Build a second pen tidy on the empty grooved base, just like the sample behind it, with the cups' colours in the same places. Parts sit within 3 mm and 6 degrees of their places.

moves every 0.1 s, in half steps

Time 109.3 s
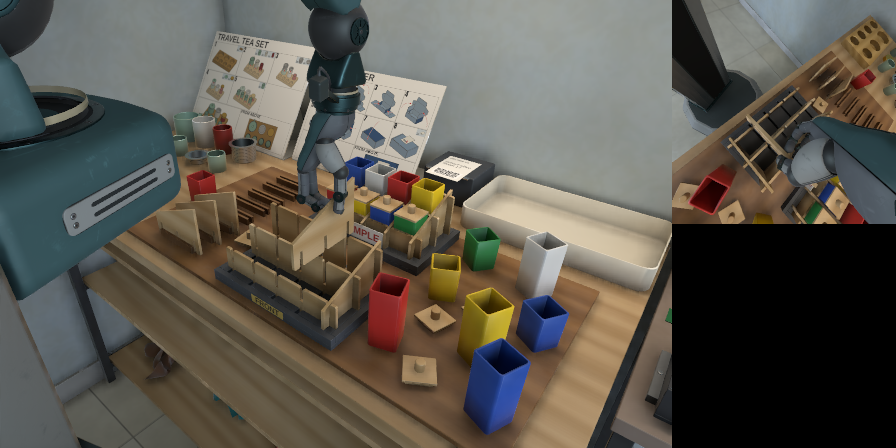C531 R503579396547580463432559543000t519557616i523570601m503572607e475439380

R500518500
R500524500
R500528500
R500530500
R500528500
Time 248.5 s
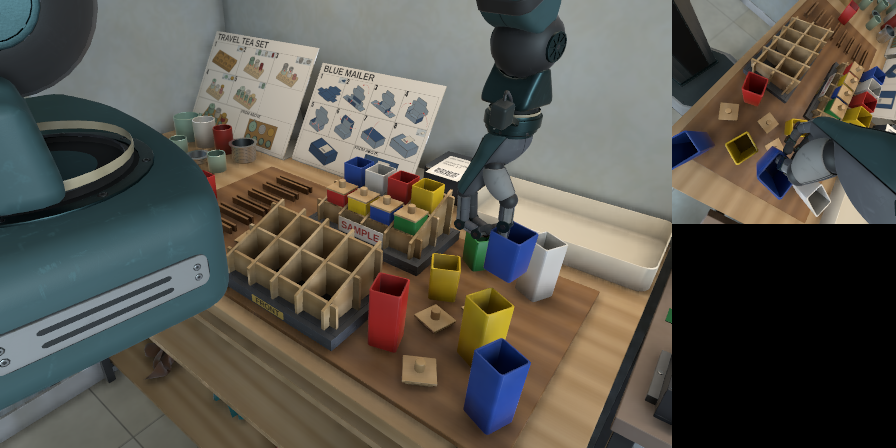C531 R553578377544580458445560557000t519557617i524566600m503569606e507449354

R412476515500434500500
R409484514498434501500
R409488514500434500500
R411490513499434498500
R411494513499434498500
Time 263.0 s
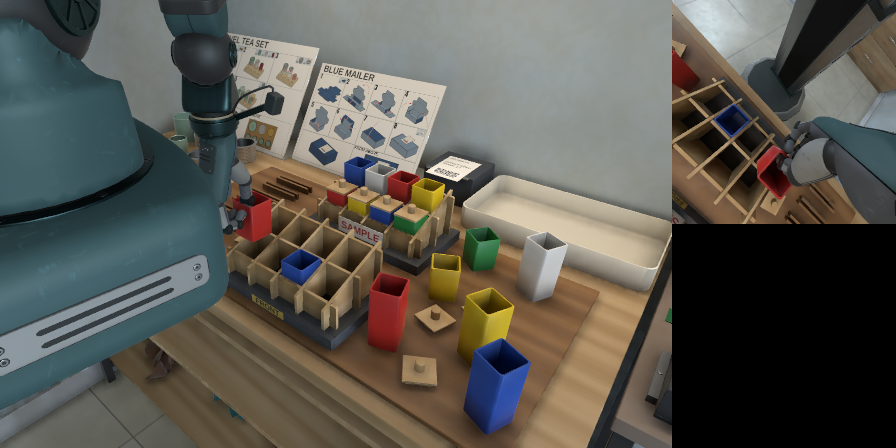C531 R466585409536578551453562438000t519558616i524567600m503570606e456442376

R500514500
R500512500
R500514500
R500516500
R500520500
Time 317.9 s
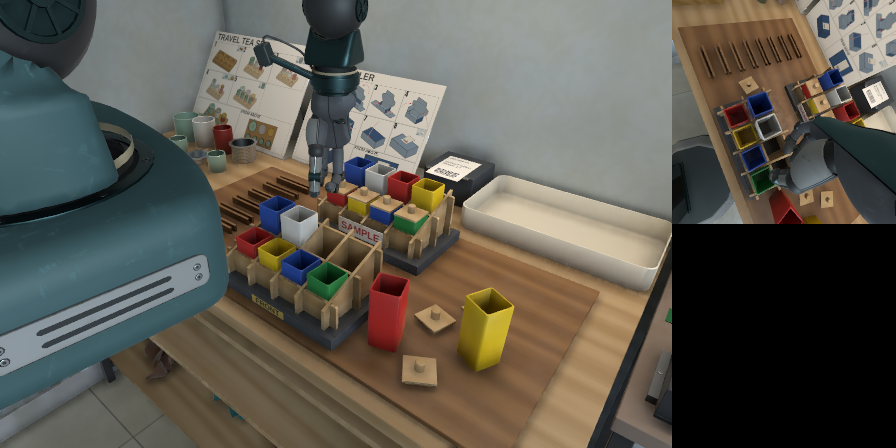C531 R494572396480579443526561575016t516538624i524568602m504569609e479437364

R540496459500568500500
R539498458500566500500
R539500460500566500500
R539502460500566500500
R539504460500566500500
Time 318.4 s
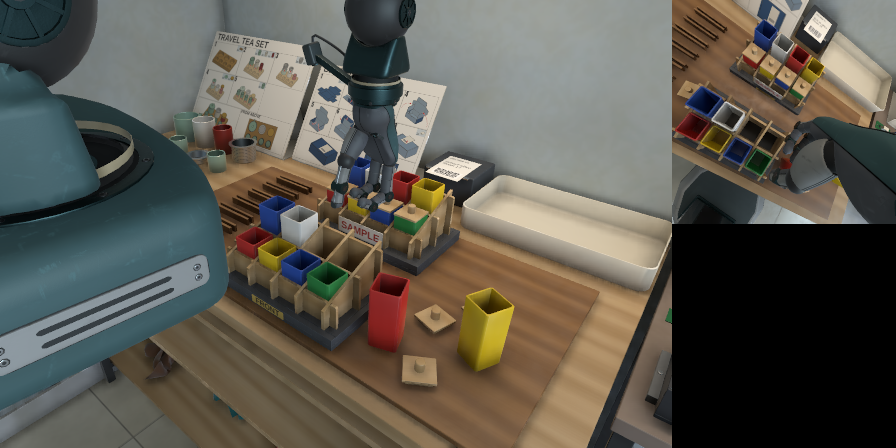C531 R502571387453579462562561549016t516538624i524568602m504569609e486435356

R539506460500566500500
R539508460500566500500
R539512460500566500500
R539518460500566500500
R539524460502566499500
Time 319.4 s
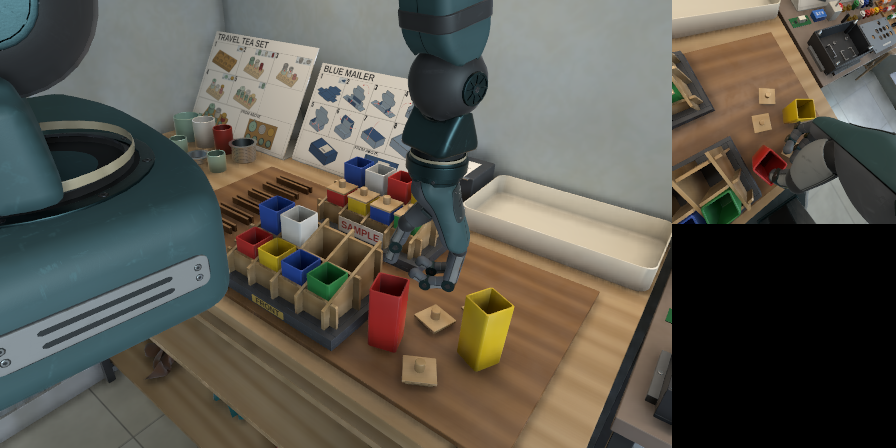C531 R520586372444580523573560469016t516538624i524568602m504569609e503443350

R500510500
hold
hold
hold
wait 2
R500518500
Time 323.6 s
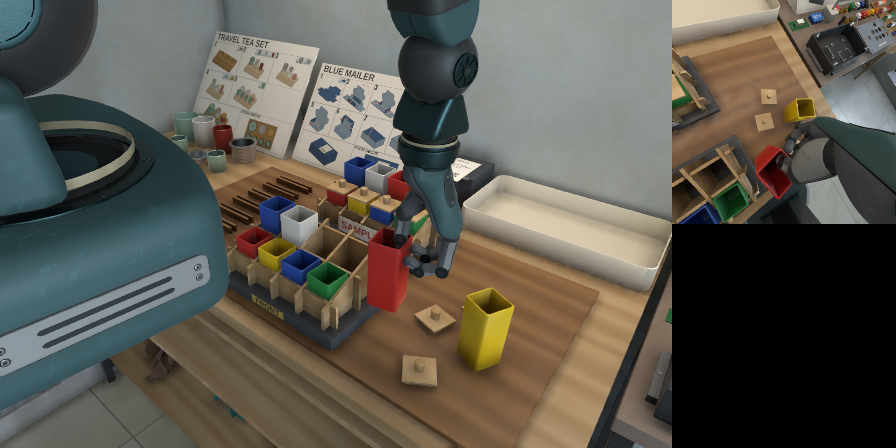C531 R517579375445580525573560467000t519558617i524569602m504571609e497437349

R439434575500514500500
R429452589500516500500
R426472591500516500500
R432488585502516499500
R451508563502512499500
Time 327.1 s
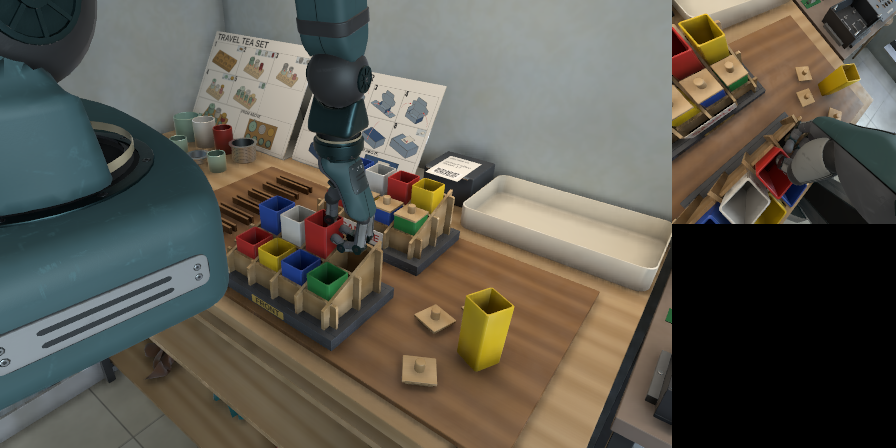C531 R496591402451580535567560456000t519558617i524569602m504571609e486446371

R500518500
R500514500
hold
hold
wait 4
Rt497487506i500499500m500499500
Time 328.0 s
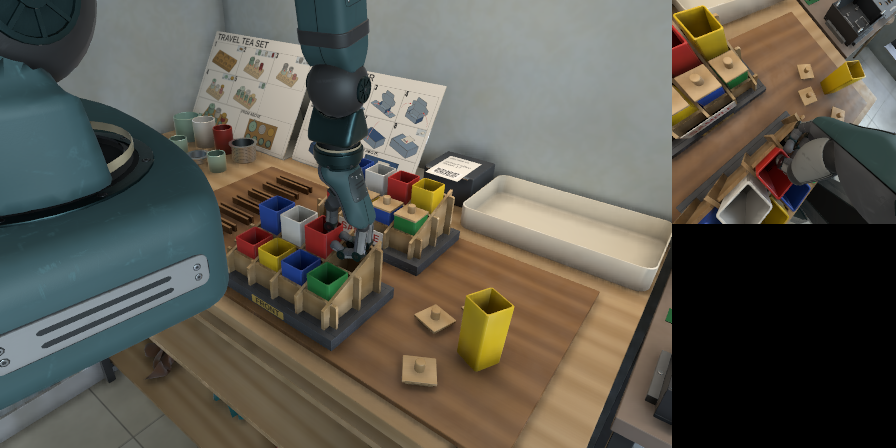C531 R496593402451580535567560456000t519557617i524569602m504571609e487449372

Ri500499500m500499500
Rt498486506i500501500m500501500
Rt499495502i500501500m500501500
Rt500502499
Rt500503499
Rt500502499
Rt500499500
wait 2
R503494498
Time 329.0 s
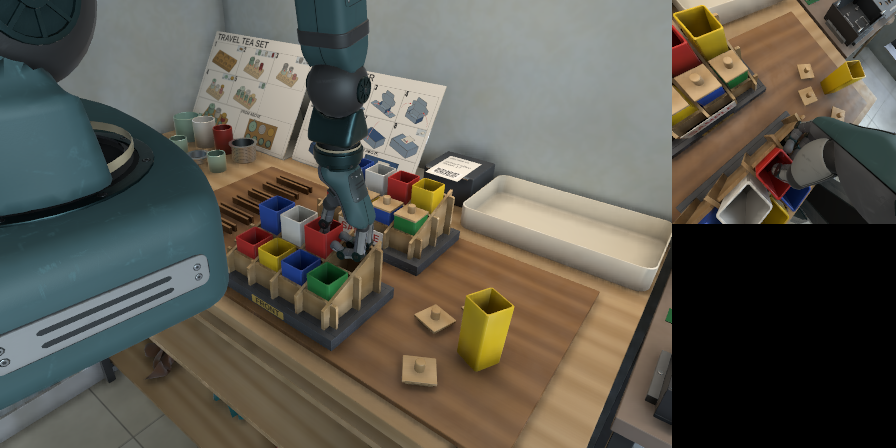C531 R496593402451580535567560456010t516546623i524569602m504571609e487449372

R505484497
R503464498
R507448496
R527440480500508500500
R555444459500516500500
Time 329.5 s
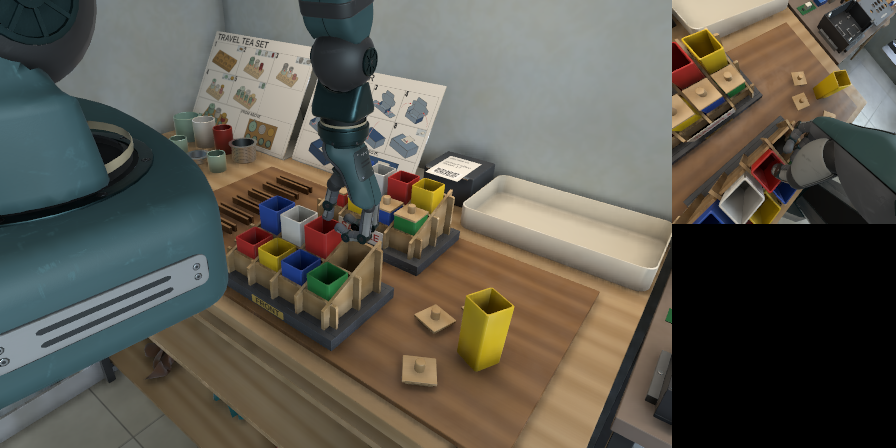C531 R498583400452580536566560455010t516545623i524569602m504571609e486441365

R577458442500524500500
R588472433498526501500
R591484431498528501500
R594492431498528501500
R594498429498528501500
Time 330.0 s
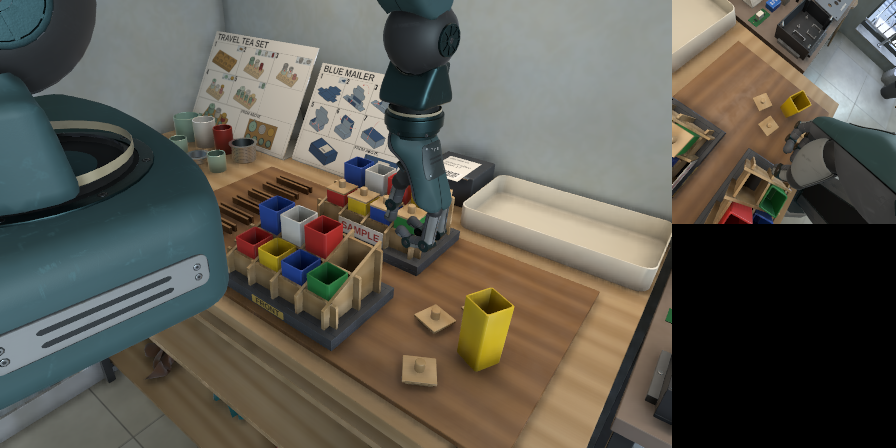C531 R521576383461580546553560440010t516545623i524569602m504571609e494436350

R594502429498530501500
R595508430500530500500
R592516433500528500500
R579528441500524500500
R562540452500520500500
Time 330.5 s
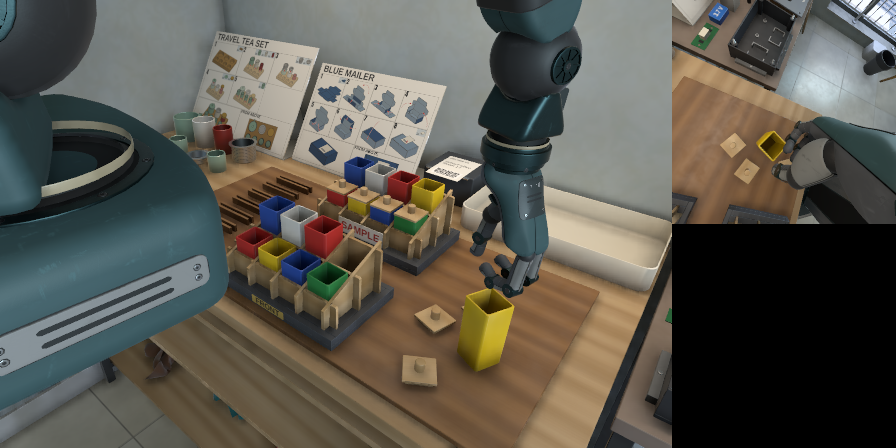C531 R545578366473580554536560429010t516545623i524569602m504571609e507441340

R537548473
R513548491
R500532500
hold
hold
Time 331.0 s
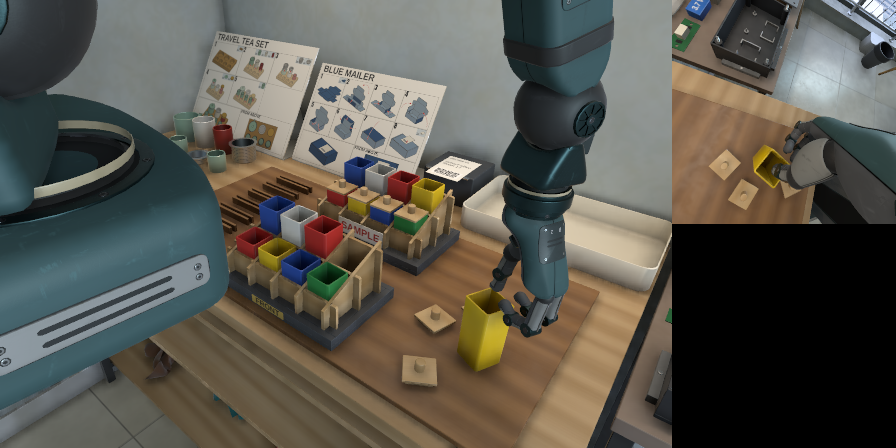C531 R549587362475580555533560427010t516545623i524569602m504571609e514448339

hold
hold
R501500502
hold
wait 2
R500516500
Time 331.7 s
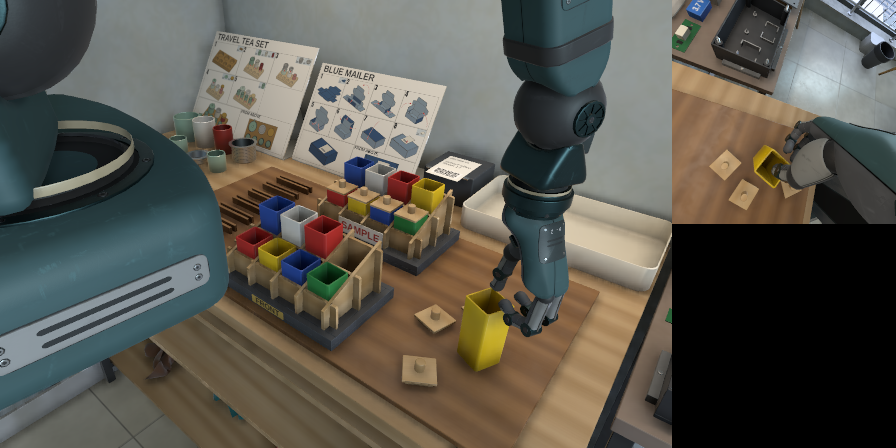C531 R549587362475580555533560427010t516545623i524569602m504571609e514448339

R502532499
R502538499
R499536498
R498530501
R498524501
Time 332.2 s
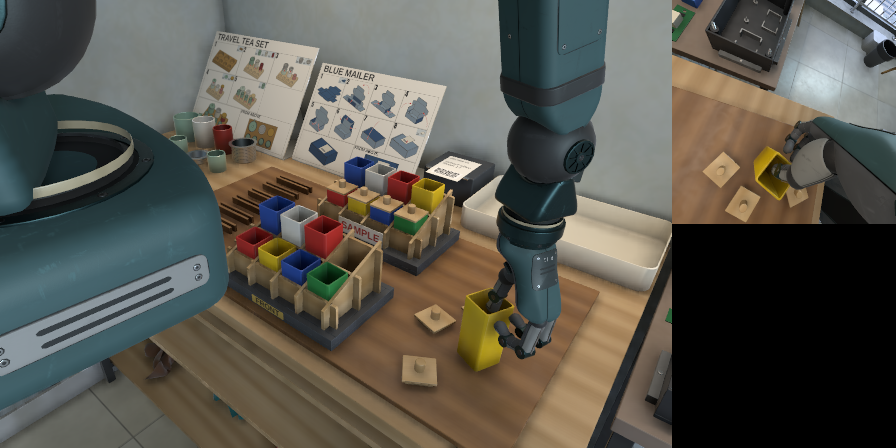C531 R550597362475580555533560427010t516545623i524569602m504571609e519455341

R500514500
R500504500
hold
hold
Rt502512495i500497501m500497501
hold
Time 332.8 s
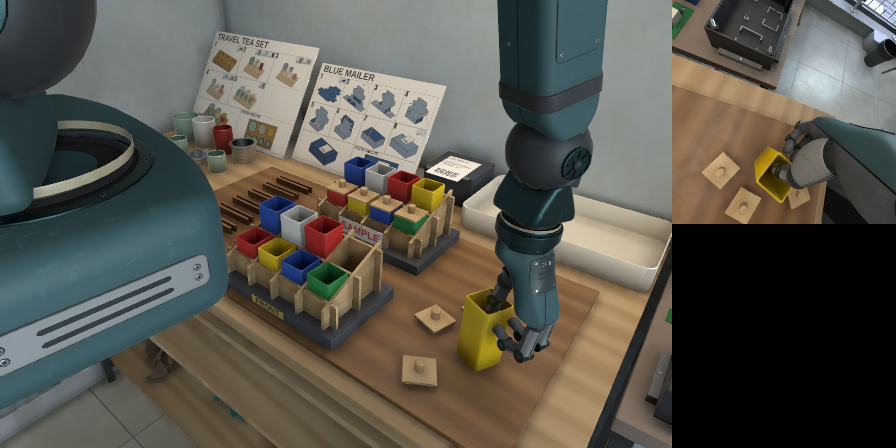C531 R549598362475580555533560427007t517548622i524568602m504570609e519456341

Rt502510495m500497501
Rt502506496i499497501m501497501
Rt502505496m501497501
Rt501506496i499497501m501497501
Ri499497501m500497501
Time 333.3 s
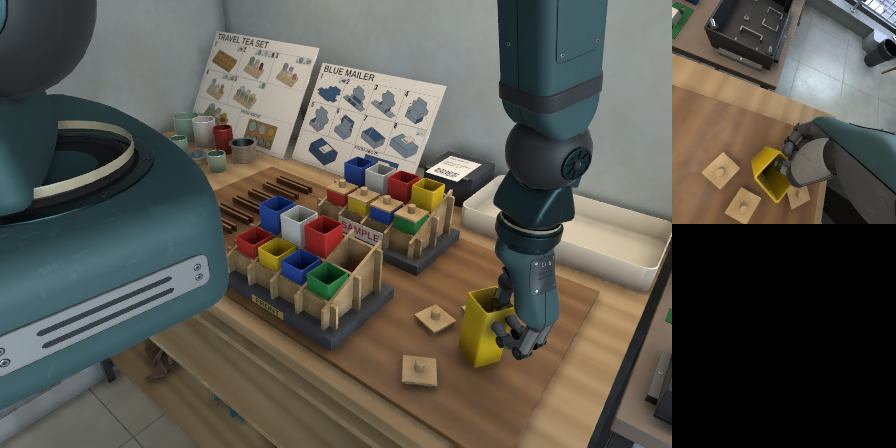C531 R549598362475580555533560427000t519553619i523565604m505567611e519456341

hold
Rt500508495
hold
hold
R500488500
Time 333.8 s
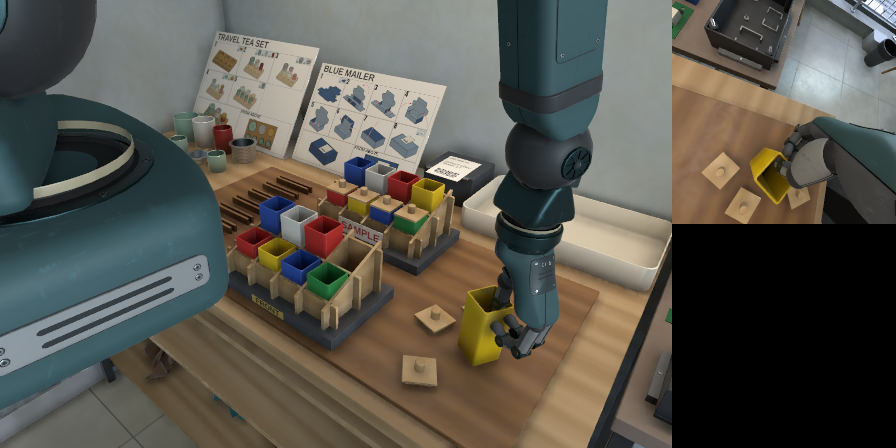C531 R549598362475580555533560427000t519552619i522564604m504566612e519456341

R500474500
R500462500
R500460500
R500472500
hold
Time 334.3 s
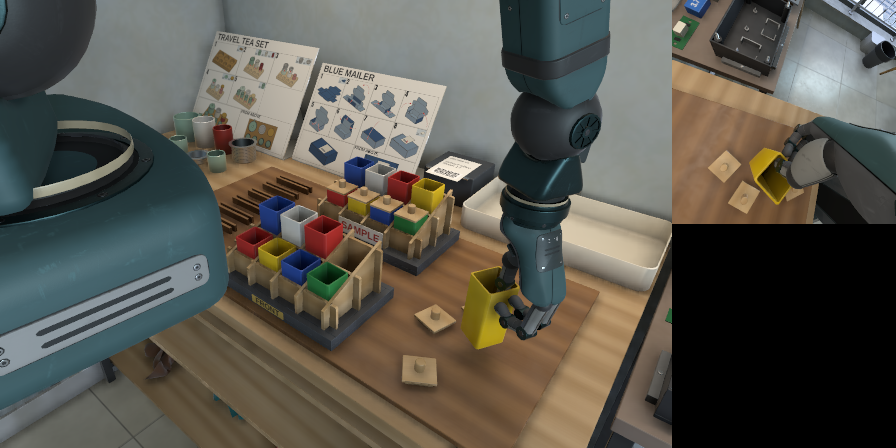C531 R549590362476580555533560427000t519552619i522564604m504566612e515450340

hold
hold
R488482508500496500500
R473462520500490500500
R452448536500482500500
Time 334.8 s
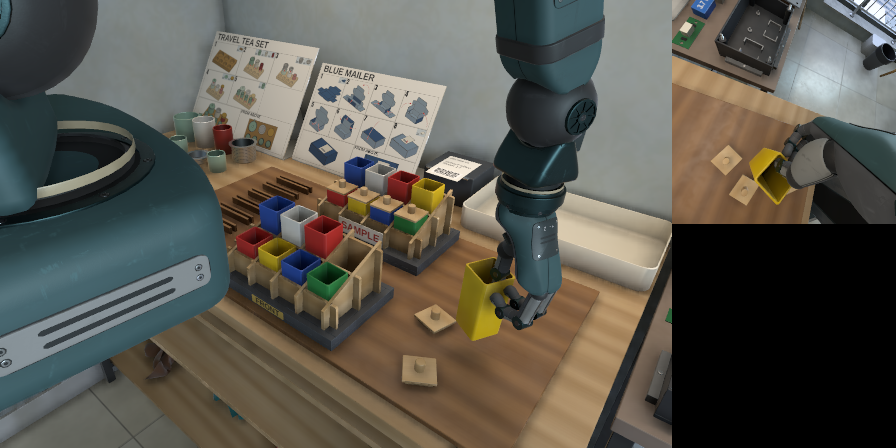C531 R548587363474580554534560428000t519552619i522564604m504566612e512447341

R434446548499474503500
R421446559499468503500
R413450564499466503500
R410454566498464501500
R408458565498464501500
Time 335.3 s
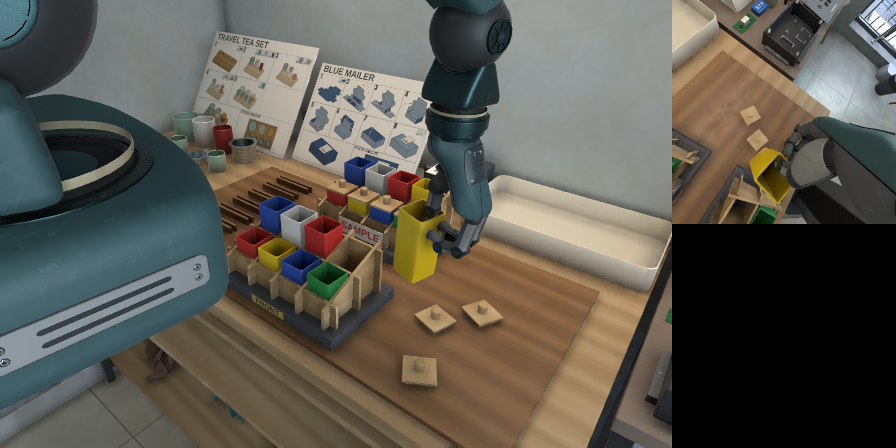C531 R526573379459580544553560440000t519552619i522564604m504566612e496435347

R412466562498466501500
R420480557498468501500
R444502542498476501500
R469520525498486501500
R489520509
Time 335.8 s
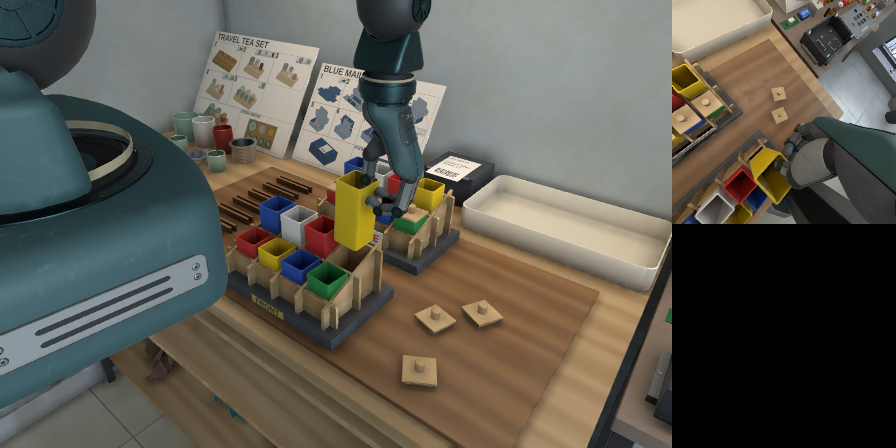C531 R508570391449580533565560454000t519552619i522564604m504566612e486433353

R498508501
hold
hold
R500500500
hold
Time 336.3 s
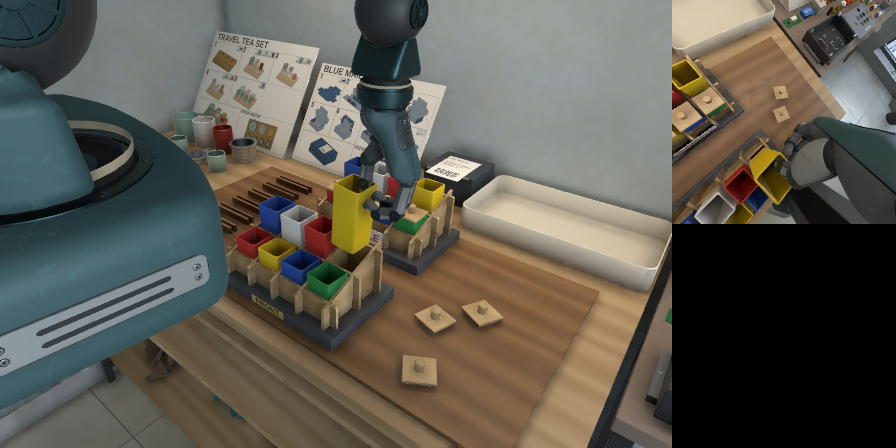C531 R508571392449580532565560454000t519552619i522564604m504566612e486434354

hold
R500506500500498500500
R500510500
R500514500
R500514500
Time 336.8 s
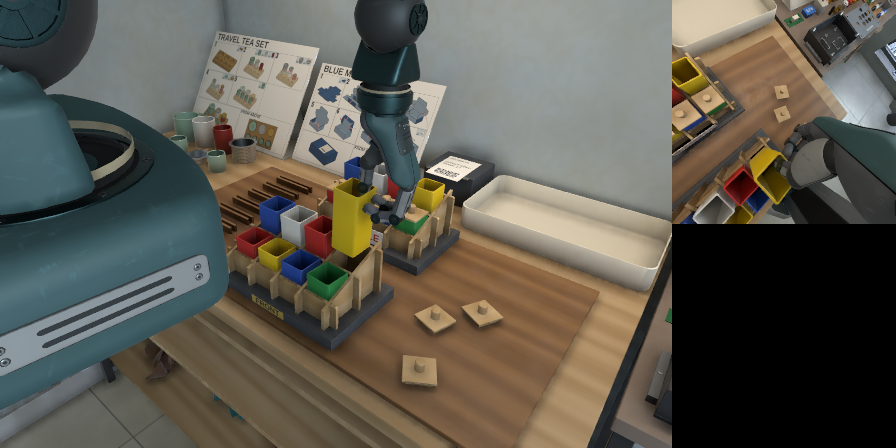C531 R508573392449580532565560455000t519552619i522564604m504566612e487435355

R500514500
R501514502
R500520500
R500526500
R500526500
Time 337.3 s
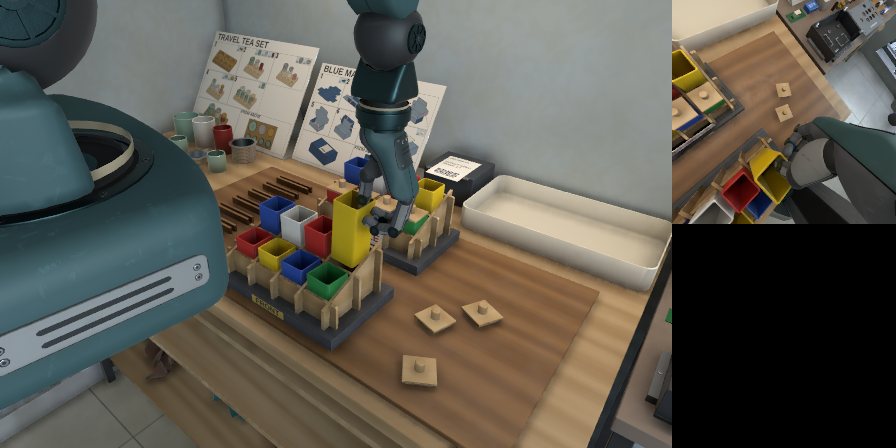C531 R508578392449580532565560455000t519552619i522564604m504566612e490438358

R500524500
R500514500
R499506498
hold
hold
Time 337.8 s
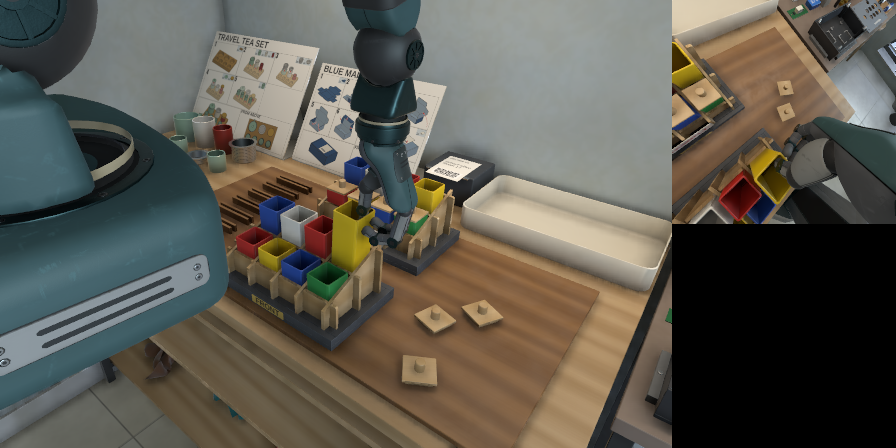C531 R508581392449580532565560455000t519552619i522564604m504566612e491440360

R498510501
R498520504
R498524504
R498524504
R497524502
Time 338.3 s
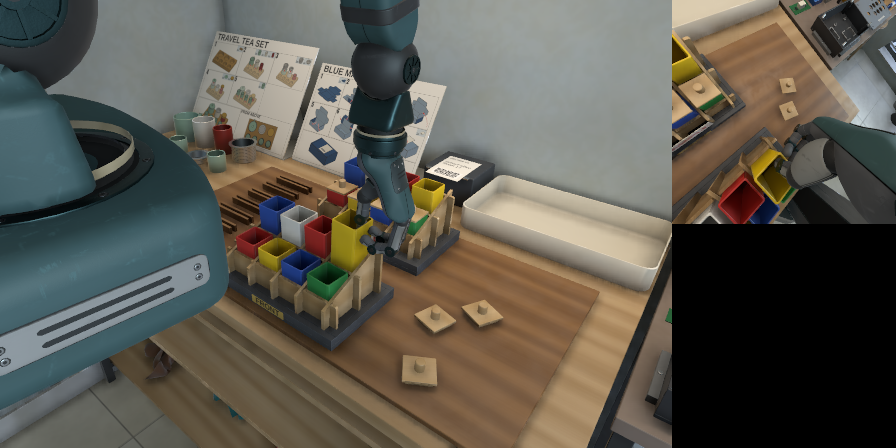C531 R507586392449580532565560455000t519552619i522564604m504566612e493444363

R497526502
R498524501
R500522500
R502518499
R500514500
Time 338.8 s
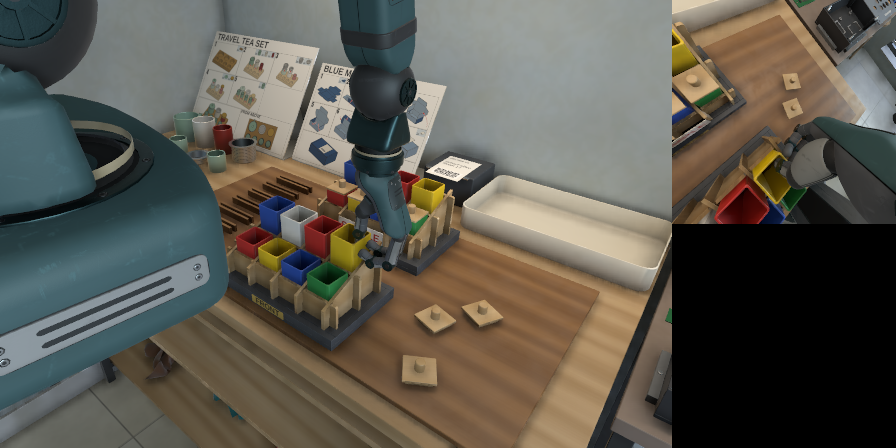C531 R507592393449580532565560455000t519552619i522564604m504566612e496448366

R500506500
hold
hold
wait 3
Rt497486505i500499500m500499500
Ri500499500m500499500
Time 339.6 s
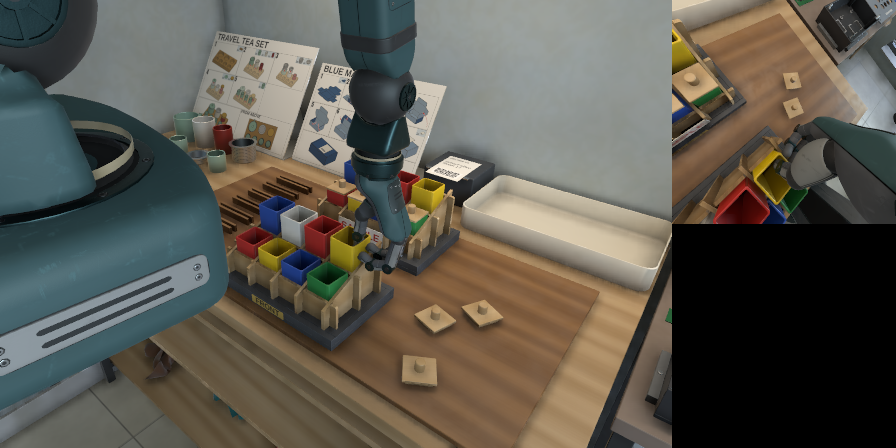C531 R507593393449580532565560455002t517547621i522563604m504565612e496449366

Rt497486505i500501500m500501500
Ri500501500m500501500
Rt499498501
hold
Rt500501500
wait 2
R502492499
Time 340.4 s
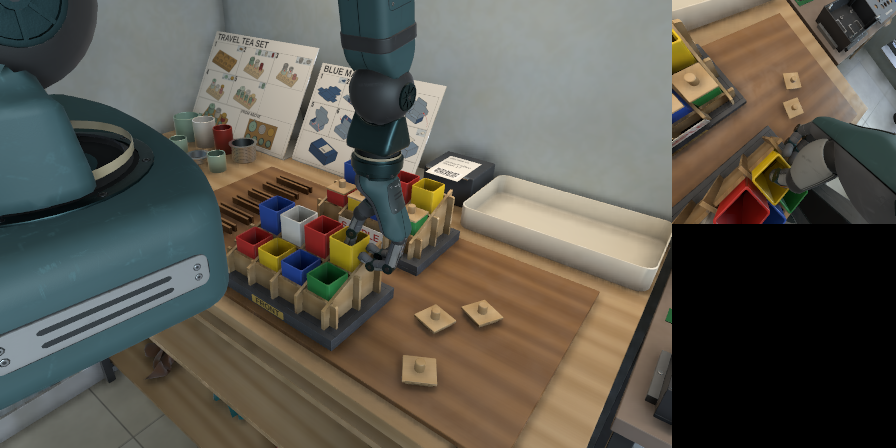C531 R507593393449580532565560455012t515538624i522564605m504566612e496449366

R503482498
R503464498
R502450499
R500450500
R500460500
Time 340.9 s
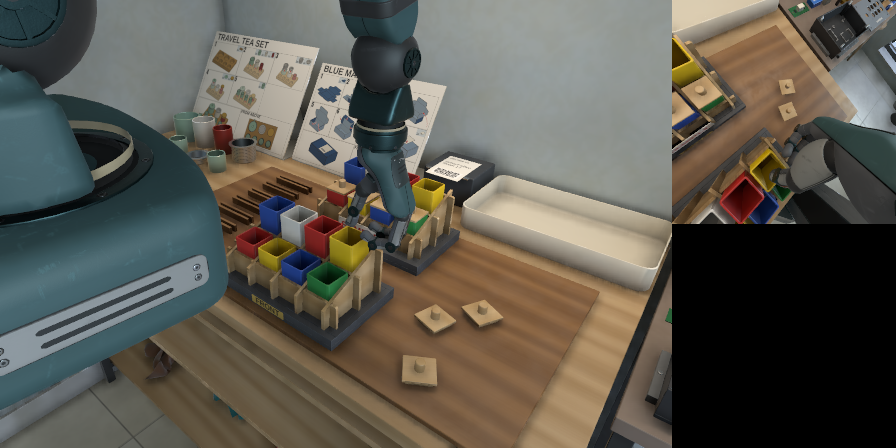C531 R507582392449580532566560455012t515538624i522564605m504566612e492442361

R500478500
hold
hold
hold
hold
Re503498505
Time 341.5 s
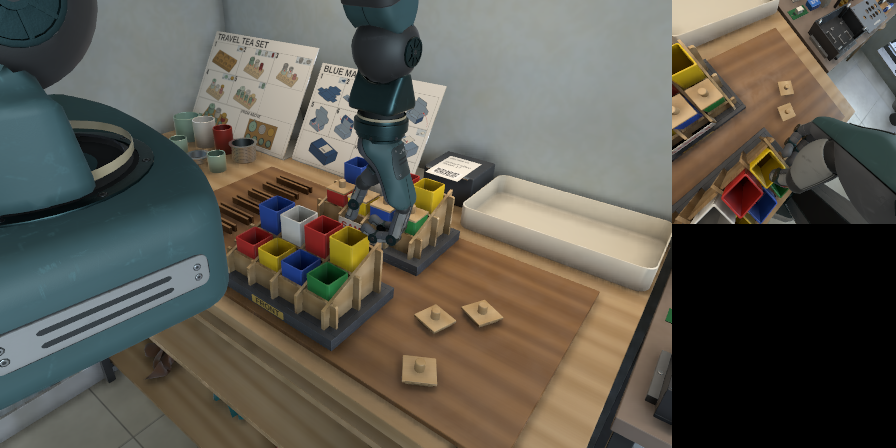C531 R507581392449580532565560455012t515538624i522564605m504566612e491440360

R500502500e508496509
Re512494514
Re514494517
Re516492518
Re518492520
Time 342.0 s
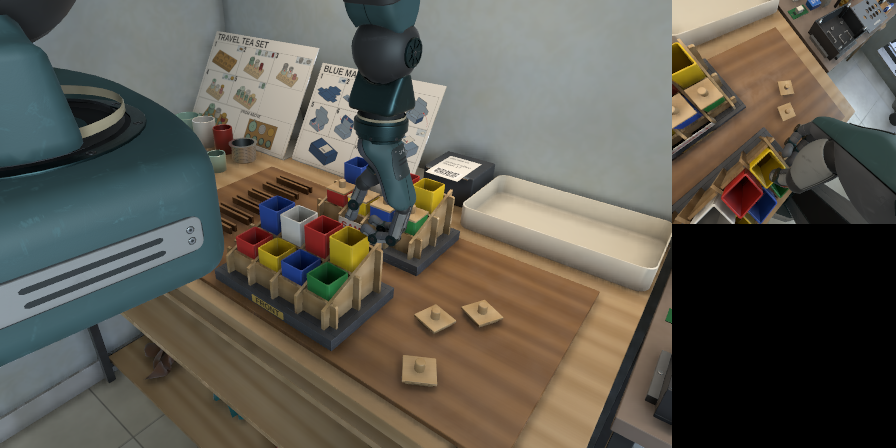C531 R507581392448580532565560455012t515538624i522564605m504566612e494438363

Re518492520
Re518492520
Re518492520
Re516492518
Re513494516
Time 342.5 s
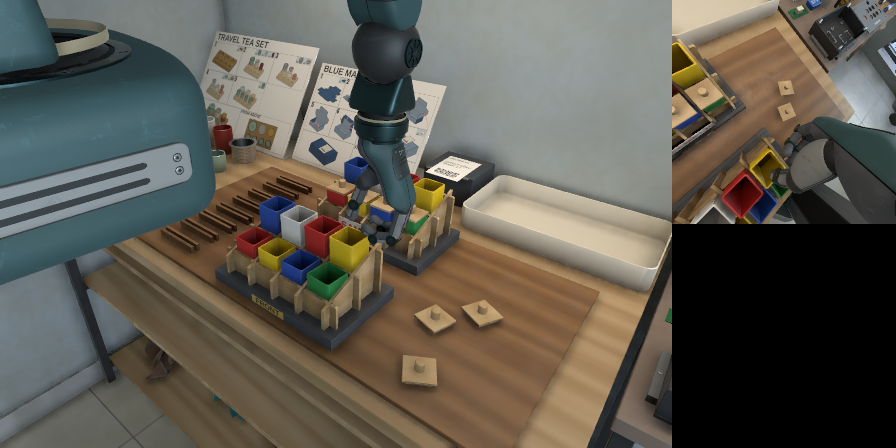C531 R507581392448580532565560455012t515538624i522564605m504566612e498436368

R500498500e510494512
Re508494509
hold
hold
hold
